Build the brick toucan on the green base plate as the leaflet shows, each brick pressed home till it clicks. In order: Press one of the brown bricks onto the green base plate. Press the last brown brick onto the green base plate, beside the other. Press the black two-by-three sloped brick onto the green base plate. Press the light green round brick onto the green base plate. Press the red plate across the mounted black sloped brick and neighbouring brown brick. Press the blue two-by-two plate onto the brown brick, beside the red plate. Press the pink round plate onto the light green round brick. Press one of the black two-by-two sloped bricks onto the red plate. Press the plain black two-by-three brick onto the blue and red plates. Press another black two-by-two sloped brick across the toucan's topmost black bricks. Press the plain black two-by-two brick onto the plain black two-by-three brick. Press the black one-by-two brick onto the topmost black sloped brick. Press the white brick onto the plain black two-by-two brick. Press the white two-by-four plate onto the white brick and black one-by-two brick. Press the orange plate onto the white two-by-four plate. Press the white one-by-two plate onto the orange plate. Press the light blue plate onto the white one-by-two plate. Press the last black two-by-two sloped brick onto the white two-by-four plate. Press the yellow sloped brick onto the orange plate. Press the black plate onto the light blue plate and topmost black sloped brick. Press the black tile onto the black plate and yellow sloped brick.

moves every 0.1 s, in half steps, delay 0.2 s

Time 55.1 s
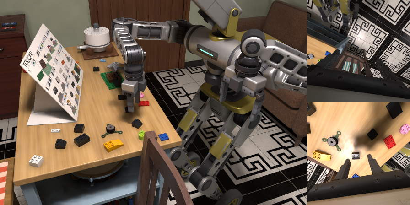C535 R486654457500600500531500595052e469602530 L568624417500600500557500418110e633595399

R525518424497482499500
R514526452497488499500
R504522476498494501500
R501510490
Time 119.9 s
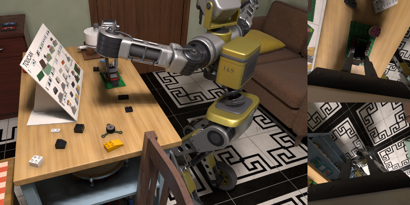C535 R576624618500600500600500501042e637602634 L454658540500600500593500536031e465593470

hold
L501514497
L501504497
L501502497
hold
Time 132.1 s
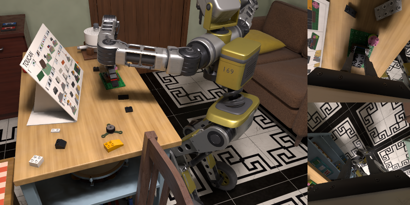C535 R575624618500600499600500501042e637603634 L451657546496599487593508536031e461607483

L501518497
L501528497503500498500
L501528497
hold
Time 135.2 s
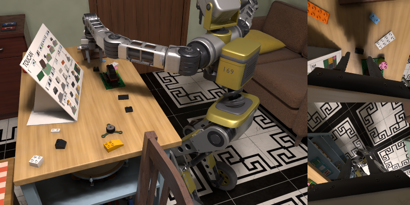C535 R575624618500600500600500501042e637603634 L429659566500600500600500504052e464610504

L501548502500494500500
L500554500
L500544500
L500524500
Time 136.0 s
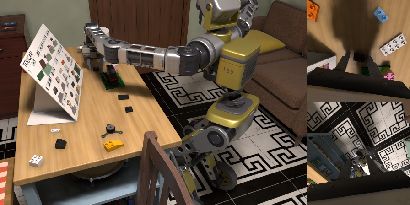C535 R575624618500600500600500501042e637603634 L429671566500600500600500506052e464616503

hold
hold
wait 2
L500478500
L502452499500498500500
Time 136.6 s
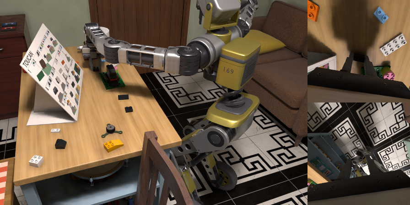C535 R575624618500600500600500501042e637603634 L429671566500600500600500506031e464616503

L507428493500492500500
L517416482500486500500
L534420464500482500500
L552434445500478500500
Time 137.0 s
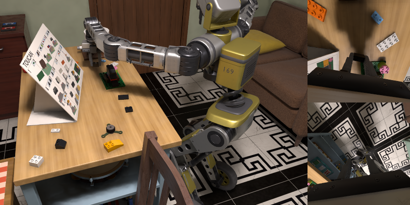C535 R575624618500600500600500501042e637603634 L429662566500600500600500509031e464612502

L566460429499476498500e491480408
L571486423499478498500
L567504428499482498500
L556512440499486498500
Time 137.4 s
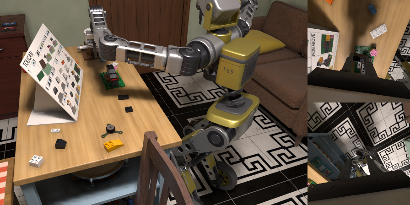C535 R575624618500600499600500501042e637603634 L440648555499600500597501524031e461605487

L540520459499490498500
L524522478499494498500
L511516491
hold
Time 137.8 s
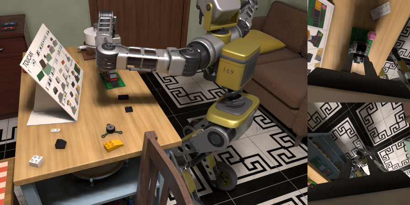C535 R575624618500600499600500501042e637603634 L452650542499600500594501535031e462607471

hold
hold
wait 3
L502500499511498517500
L503502498520498530500
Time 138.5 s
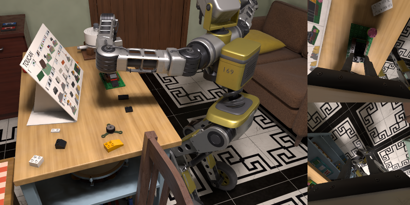C535 R575624618500600500600500501042e637603634 L453652541500600500593500536031e462608470

L503502498516500521500
L499504498504500507500
L494506499
L494504499500500500500
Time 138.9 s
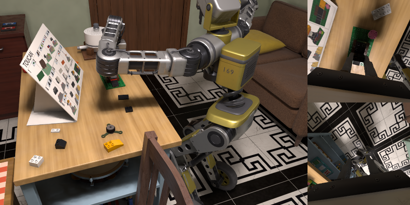C535 R575624618500600500600500501042e637603634 L454652540486599509592510537031e463608464

L496500500
L496500505
L499502506496500493500
L501502502491500487500
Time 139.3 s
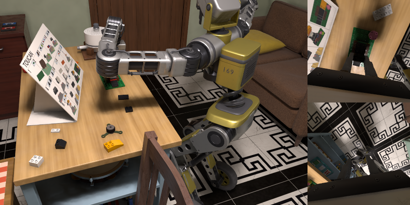C535 R575624618500600500600500501042e637603634 L452652541485598509592510537031e463609464

L500504500488500482500
L500506500487500480500
L501514497491500487500
L502522496496500493500
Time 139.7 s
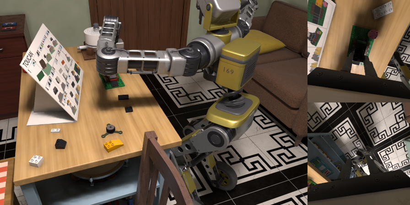C535 R575624618500600500600500501042e637603634 L452653541494600504593504537031e462608468

L502520496
L502518496
L501510497
L502504499499500498500
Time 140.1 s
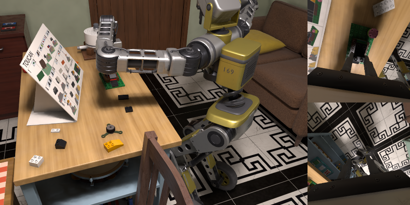C535 R576624618500600500600500501042e637603634 L452653541500600500593500537031e462609470

L502502499500500500500
hold
hold
L500502500500500500511
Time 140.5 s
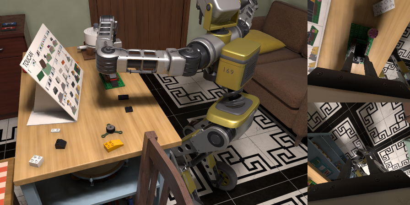C535 R575624618500600500600500501042e637603634 L452653541500600500593500537031e462609470

hold
hold
hold
L500494500
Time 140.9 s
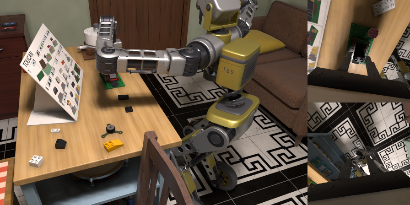C535 R575624618500600500600500501042e637603634 L453654541500600500593500537042e462609470

L500472500
L496450493500498500510
L486444459501486502500
L474450424504474502500e518482431
L466468396504462502500
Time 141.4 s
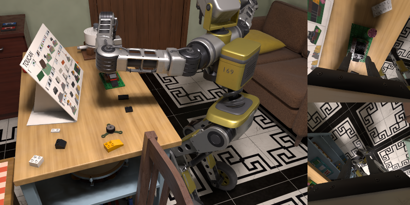C535 R575624618500600500600500501042e637603634 L452648540500600500593500537049e462607470

L461484385504454502500
L459494381505448504500
L459498381506442506500
L458500380504438507500
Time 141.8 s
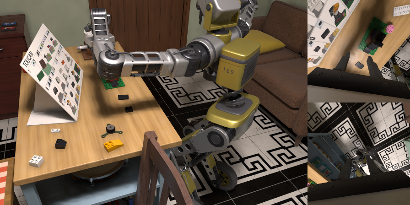C535 R575624618500600499600500501042e637603634 L444640517497600503577500564052e470607447

L458502380503434508500
L456500381504432509500
L458500380502430511500
L457500378502428511500
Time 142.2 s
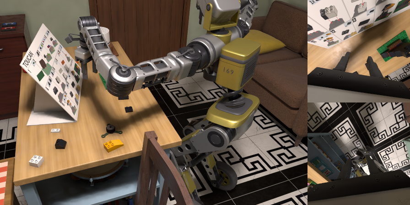C535 R575624618500600499600500501042e637603634 L436640494491599504544500590052e478611434

L457500378499428510500
L458500377498428511500
L460500376497428509500
L459498374495430510500
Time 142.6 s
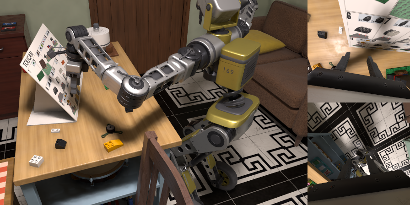C535 R575624618500600499600500501042e637603634 L427640467482598499491500600052e487614425

L460498376494432509500
L460500376493434507500
L461506377493438507500
L460518380493442507500
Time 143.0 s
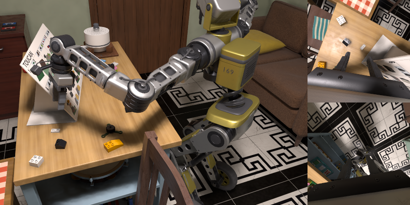C535 R575624618500600500600500501042e637603634 L417640436480597484436500577052e490615422

L463532388492448505500
L472556409492456503500
L479572435494464502500
L486568464495476503500
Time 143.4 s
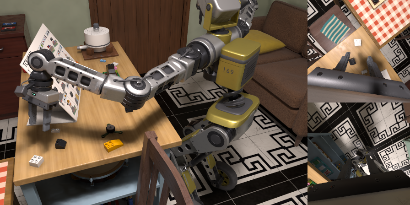C535 R575624618500600500600500501042e637603634 L410644413485595473412500547052e487614425

L493552485497486502500
L497528499
hold
L498500501
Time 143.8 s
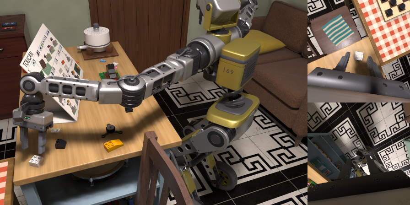C535 R575624618500600500600500501042e637603634 L408658403490594467404500528052e484614427

L500498500500500500500
L498504501
L495526508500498500500
L492548510500496500500
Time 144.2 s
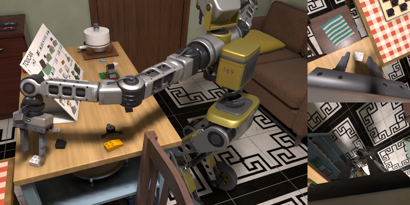C535 R575624618500600500600500501042e637603634 L408659403490594467404500528052e484615427

L494552506
L498544501500498500500
L500524500
hold
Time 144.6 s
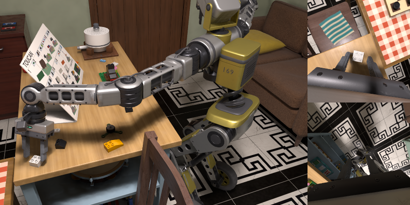C535 R575624618500600500600500501042e637603634 L406669404491594467403500525052e483616428

L501500502
L501500502500500500467
hold
hold
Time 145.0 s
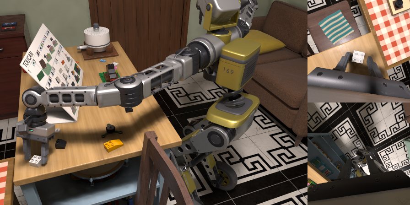C535 R575624618500600500600500501042e637603634 L406670405491594467403500525034e483616428

hold
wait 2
L505478504
L512454511
L531442533
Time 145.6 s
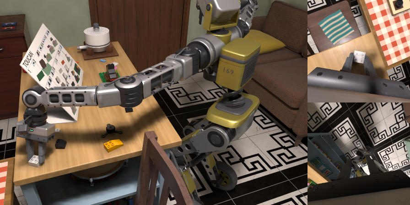C535 R575624618500600500600500501042e637603634 L407668405491594467403500525031e484615428

L549442557
L563446571
L570450579
L573454584
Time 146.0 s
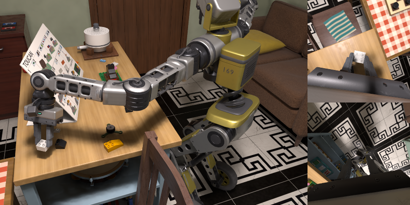C535 R575624618500600500600500501042e637603635 L416656416490594467403499526031e492614421

L574458585e521504484
L576460584e513508491
L574460581e508496497
Re502498499 L564464573e506472498
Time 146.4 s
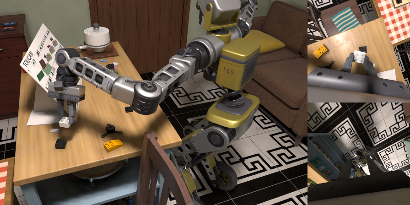C535 R575624618500600500600500501042e637603634 L430647432490594466403499526031e497614418

L556472564e507454500
L554478561e506456501
L557480566e502460503
L556488564e498460508
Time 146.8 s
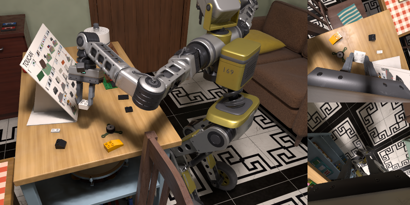C535 R575624618500600500600500501042e637603634 L445639448490594466403499525031e499607417

L540502548e499472506
L524514530e502478503
L511514514
hold
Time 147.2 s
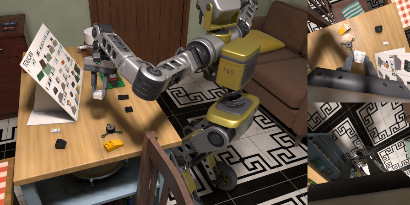C535 R575624618500600500600500501042e637603634 L454638458491594466403500525031e499602418

hold
hold
B495500496
B482500486
B466501475
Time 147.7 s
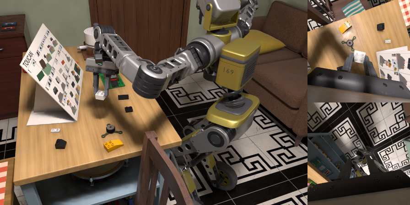C535 R575624618500600500600500501042e637603634 L455639459491594467403500525031e499600418

Re507492496 L502498499 B457501468
B459501469
R500500500 B470501477
B487500489
